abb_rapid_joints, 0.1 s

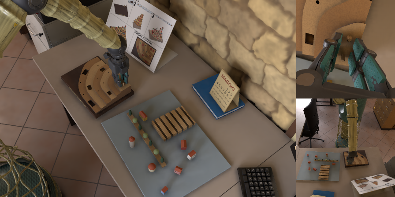R joints 123 -15 7 90 4 -32 -82, 790 -20 94, 1 0 -100, 100 8 1, 24. Torso joints 650. Base. Camera 427 -886 1217, 30 51 -81, 86 -51 0
MoveAbsJ [123.2,-14.7,6.9,89.9,4.1,-31.8,-82.0], vmax, fine, tool0;
g_MoveTo 24.4;
Set_torso [650.2];
Set_base [0.0,0.0,0.0];

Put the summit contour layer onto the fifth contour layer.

MoveAbsJ [124.8,-13.6,7.1,90.7,4.0,-32.3,-82.1], vmax, fine, tool0;
g_MoveTo 36.5;
Set_base [0.1,0.0,0.0];
